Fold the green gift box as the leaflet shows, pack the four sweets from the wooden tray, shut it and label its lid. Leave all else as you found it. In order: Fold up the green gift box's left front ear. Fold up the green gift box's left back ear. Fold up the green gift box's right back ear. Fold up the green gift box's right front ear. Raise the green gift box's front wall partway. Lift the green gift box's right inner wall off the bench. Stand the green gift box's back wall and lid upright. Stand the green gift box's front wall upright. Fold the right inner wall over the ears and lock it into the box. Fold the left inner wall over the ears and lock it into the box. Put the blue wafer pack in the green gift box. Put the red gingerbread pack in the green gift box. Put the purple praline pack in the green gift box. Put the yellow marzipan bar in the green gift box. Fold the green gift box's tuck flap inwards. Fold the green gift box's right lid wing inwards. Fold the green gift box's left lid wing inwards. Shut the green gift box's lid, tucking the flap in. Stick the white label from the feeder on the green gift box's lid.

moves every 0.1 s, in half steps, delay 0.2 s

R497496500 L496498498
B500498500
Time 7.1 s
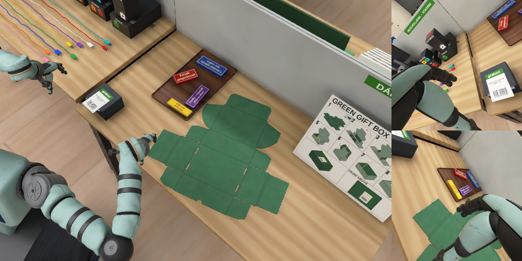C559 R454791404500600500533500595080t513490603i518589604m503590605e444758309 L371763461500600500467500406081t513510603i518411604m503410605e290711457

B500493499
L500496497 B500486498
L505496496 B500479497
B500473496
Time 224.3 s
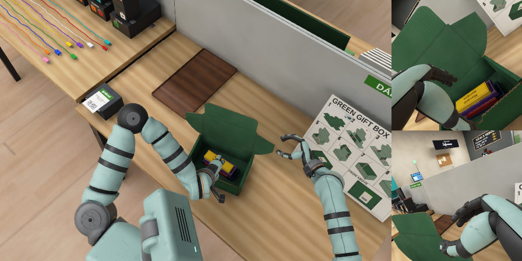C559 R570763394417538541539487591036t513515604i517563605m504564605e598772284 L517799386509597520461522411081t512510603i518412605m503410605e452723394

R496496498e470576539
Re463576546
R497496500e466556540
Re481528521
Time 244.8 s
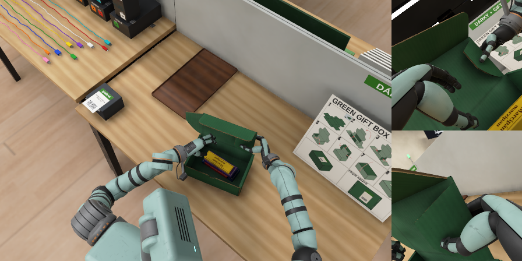C559 R544799418412528538540500592028t513517604i518558605m504557605e583792307 L510805415562573528444566450050t513492606i518432606m503428605e409826373

R522486473t500480497i500516500m500518501 L448492519468500488500t500507500
R526486472t500494500i500512499m500515500 L449492518468500488500
R530488474502500499500t500503501i500507499m500509500 L450492519467500486500
R541492459503500495500t500505502 L450492519467500486500
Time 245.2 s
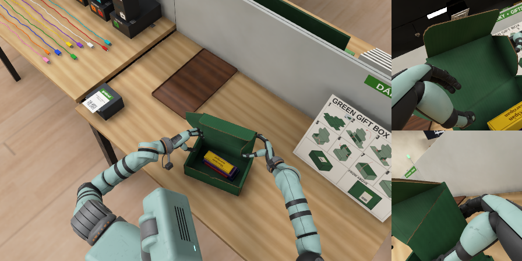C559 R548798414412528538540500592080t513486602i518582605m504581605e586792302 L499804419569571510450557435049t513490604i518430605m503428605e397821374

R548496440504500489500 L450492519468500488500
R524496424509500479500 L454492524468502488500
R490496416512500471500 L461494531468500488500
R475498419512500468500e529462427 L474492546467500486500
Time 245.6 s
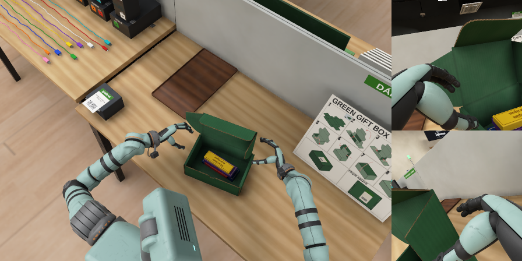C559 R558797403414533539540495591080t513489603i518589604m504590605e592791288 L487803424577563490455542421055t513494604i518427605m503427605e383813374

R469500424512498468500e523456438 L490490564467500486500e520484533
R462502441511498467500e513472457 L507488584468500488500e546488547
R453502458511498467500e500508476 L520490596468500488500e565486557
R447502472512498468500e489540491 L525490602468500488500e578482559
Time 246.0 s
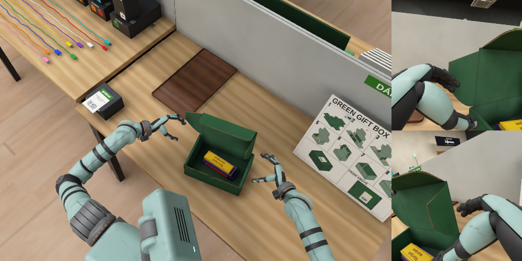C559 R554797388423547543538479590080t513489603i518589604m504590605e597784276 L482801433582552477458528413055t513494604i518427605m503427605e384809378

R446500481514498470500 L527488598468498488500i500499500e584478557
R448500489512498468500 L531492579470498489500
R449502494514500467500 L537494552475498490500
R453504504514500467500 L541502502486498496500
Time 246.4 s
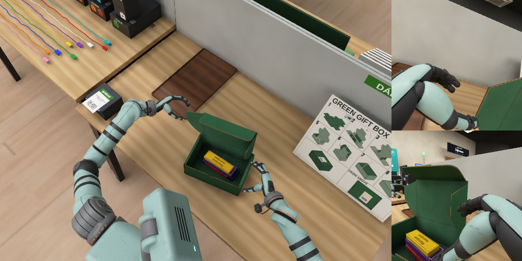C559 R544799381436560548530463588080t513489603i518589604m504590605e595791273 L487799455587536465460509409055t513495604i518427605m503427605e399805391

R456504517512500468500 L540508460
R459506535512500468500 L522504465500500500500
R464508550512500468500 L507500486
R466508559514500467500
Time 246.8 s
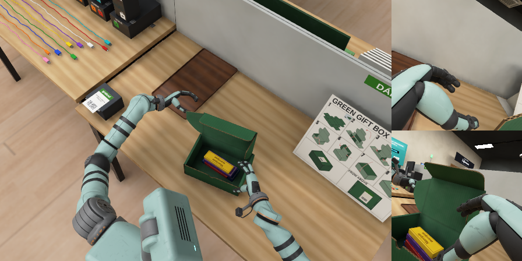C559 R535800383453569554519448583080t513489603i518589604m504590605e589801279 L495799458588528462460500408056t513495604i518427605m503427605e407804394

R469508562514500467500
R469508562512500468500
R470510560512500468500
R474514562511500470500
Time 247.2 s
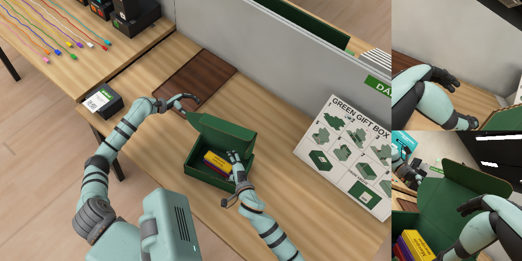C559 R527803398473573562503436577080t513489603i518589604m504590605e580807297 L496800457588528462460500408056t513495604i518427605m503427605e407805393

R481520561509500474500
R496528551507500483500
R510532536
R513530521
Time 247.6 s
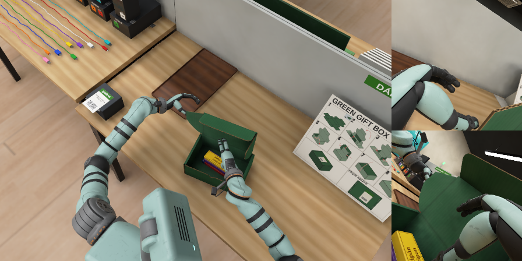C559 R523807410487573567489432572080t513489603i518589604m504590605e574807306 L496799457588528462460500408056t513495604i518427605m503427605e407805393

R508526509e493506501
R504516502e497502500
Re496506498 L500498497
Rt500495498
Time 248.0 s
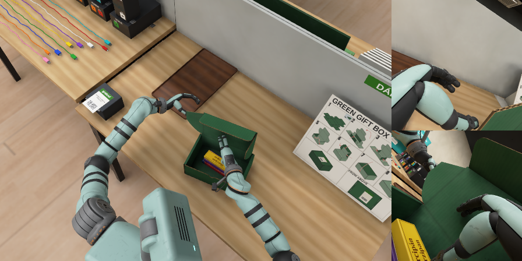C559 R524812416488572568487431571080t513492604i518589604m504590605e571808308 L496799456588528462460500408056t513495604i518427605m503427605e407805393

Rt500493498
Rt500492497
Rt499491497
Rt499490496 L503496500
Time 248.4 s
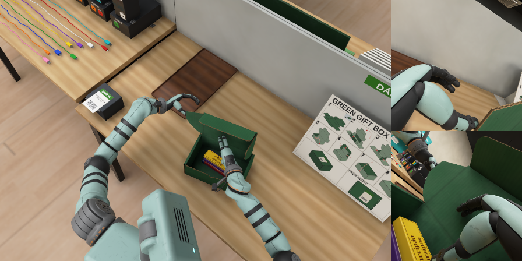C559 R524813416489573567487432572080t513495604i518589604m504590605e572807308 L496799456588528462460500408056t513495604i518427605m503427605e407805393

Rt499489496
Rt499488496 L503498500
Rt500489497 L502498499
Rt500490497
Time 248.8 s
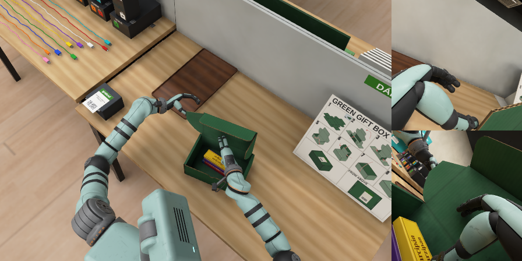C559 R524813416489573567487432572080t513494603i518589604m504590605e572807308 L496799456588528462460500408056t513495604i518427605m503427605e407805393

Rt500491497
Rt500492497
Rt500492498
Rt500492498
Rt500493498
Rt500493498
Rt501494498
Rt501494499
Rt501495499
hold
Rt500495499
Rt500495499
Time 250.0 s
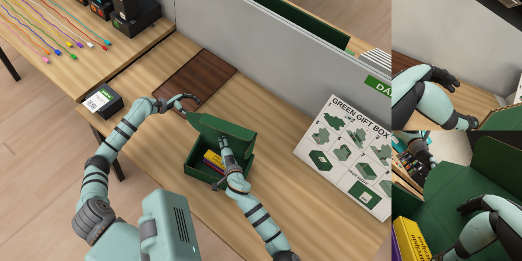C559 R524813416489573567487432572080t514495604i518589604m504590605e572808308 L497799456588528462460500408056t513495604i518427605m503427605e407805393

hold
Rt500496499
hold
hold
hold
Rt501496499
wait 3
Rt501497499
hold
hold
Rt500497500
hold
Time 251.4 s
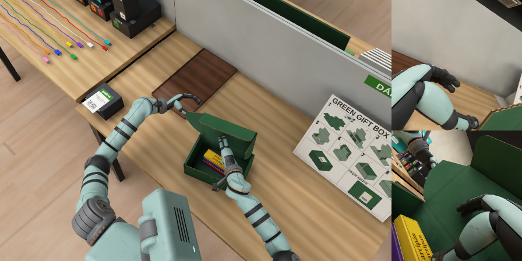C559 R524814416489573568487431572079t514497603i518589604m504590605e571808308 L497799456588528462460500408056t513495604i518427605m503427605e407805393

Rm499500500
hold
hold
hold
hold
hold
Rt499496499
hold
hold
hold
Rm501500500
R502504499
hold
hold
Rm499500500
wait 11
L495496476500502500500
L489496454500506500500
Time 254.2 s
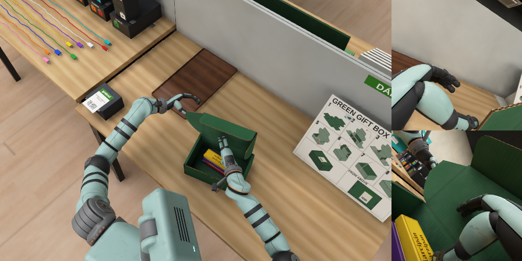C559 R524814416489573568487431572078t514499603i518589604m503590605e571808308 L497799456588528462460500408056t513495604i518427605m503427605e407805393

L488498447
Rt500495499 L491500447
L501500446500502500500t500502500
Rm500502500 L511498445t500504500
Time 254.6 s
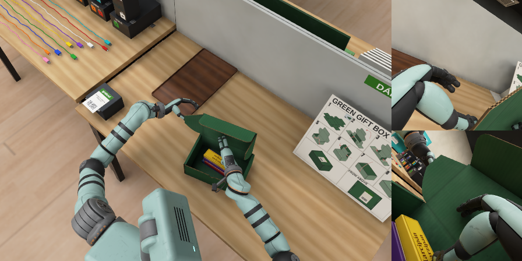C559 R524814416489572568487431571077t514499603i518589604m504589605e571808308 L495799449587528460458500409054t513493605i518427605m503427605e401807390

L523498451t500505500
L534496460t500506500
Rm499503500 L543494470t500506499
L551492480t500506499
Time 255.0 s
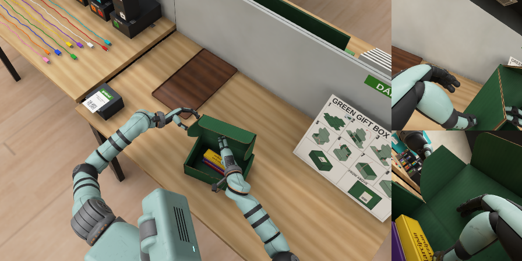C559 R524814416489572568487431571077t514499603i518589604m504588605e571809308 L497799438587528459458500409052t513492605i518427605m503427605e396808387

Rm499503500 L555492490t500504500
Rt501495499 L550494499
L531496499
L511496498t502499500
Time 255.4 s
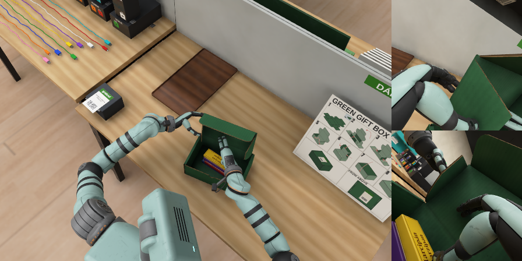C559 R524814416489572568487431571077t514499603i518589604m503589605e571809308 L507798434587528459457500410059t512498604i518427605m503427605e402808389

hold
Lt502497500
hold
Rm500499500 Lt502497501
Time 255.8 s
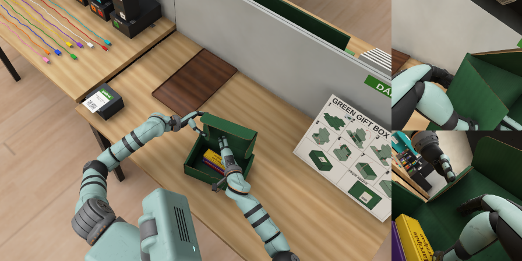C559 R524814416489573568487431571078t514499603i518589604m503591605e571808308 L511798434587528459457500410059t512499604i518427605m503427605e405808390

Rt501495500 Lt502496501
hold
hold
Lt502497500
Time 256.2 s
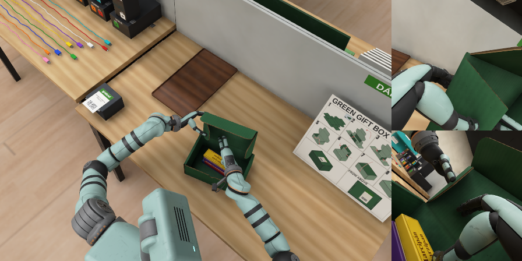C559 R524814416489573568487431571078t514499603i518589604m503590605e571808308 L511798434587528459457500410058t512497604i518427605m503427605e405808390

hold
hold
hold
Lt501498500
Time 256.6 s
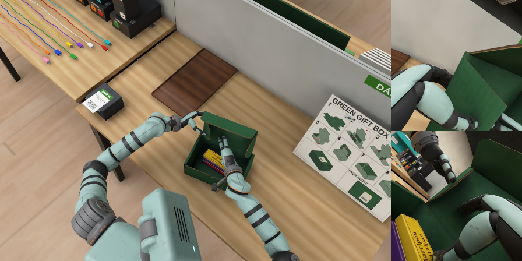C559 R524814416489573568487431571077t514499603i518589604m503590605e571808308 L511798434587528459457500410056t513495605i518427605m503427605e405808390

Rt501494499
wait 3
Lt501499500
hold
hold
Rt499507503i500491501m500495500 L501500480t500499500i500506500m500504500
R499498493501502502500t498506502i500486501m500490500 L503502463t499500500m500505500
R490474467500506503500t498505501i500487501m500488500 L508502472i500506500m500505500
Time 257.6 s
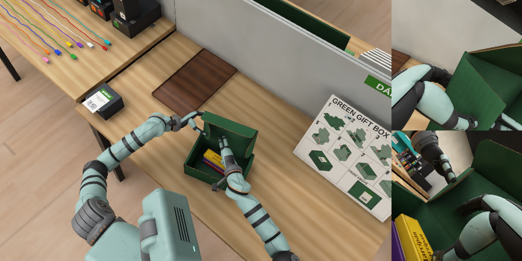C559 R524814416489573568487431571077t515499603i518589604m503590605e571808308 L511798434587528459457500410055t513494604i518427605m503427605e405808390

R482450436495508507500t499501499i500494500m500488500e511504480 L509500489i500505500m500505500
R488458428486510515500i500497500m500495500 L510496496i500505500m500505500
R499478435479510521500t500497500i500499500m501500500 L511496498i500505500m500505500
R504490441476510524500t500504500i500496500m500499500 L510498499t501500500i500499500m500505500
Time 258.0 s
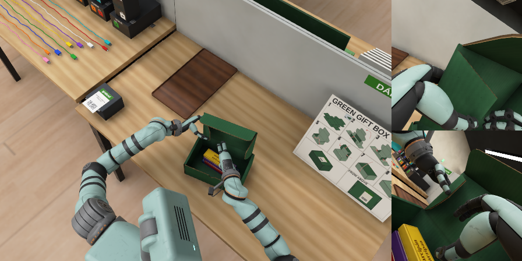C559 R522808408489574566493433574058t513505605i518575605m503576605e572810305 L512799430587528459457500410049t512495604i518434605m503433605e404810389

R507494444474508525500t500501500i500499500m500498500 L508498501m500505500
R507494447474508525500 L507496502m500505500
R512496450474510525500i500502500 L504496502t501498500i500501500m500499500
R520498459474510525500i500501500m500499500 L504496502t501492500i500504500m500500499
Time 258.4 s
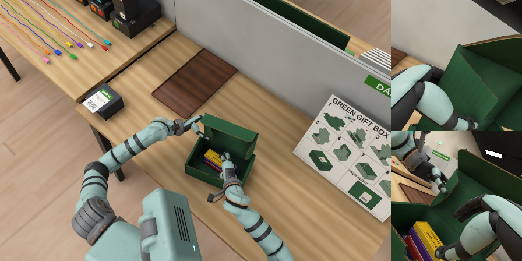C559 R522806393478583551512450586055t513506604i518572605m503575605e575811299 L514799430587528459457500410047t512496604i518434605m503439605e406810390

R527502466474508525500 L504496502t501490500i500505500
R534504476474508525500 L504498505i500505500m500502500
R540504482473510524500 L504498505t500493500i500504500m500504500
R545506488474510522500 L503498503t500493500i500504500m500504500
